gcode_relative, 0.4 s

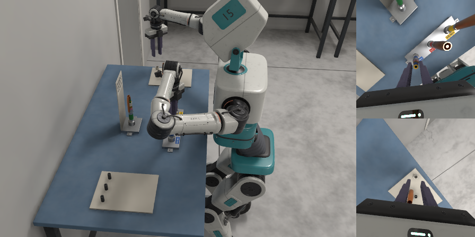R 543 -530 960, 0 0 -100, -67 -74 0, 35. L 328 106 990, 0 0 -100, -45 -89 0, 25. Base. Camera 78 1370 2008, 13 -77 -62, -98 -18 1

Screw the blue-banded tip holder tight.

T2 G91 G1 X0.0 Y-0.2 Z-0.3 A0.0 B0.0 C46.2 S25.0
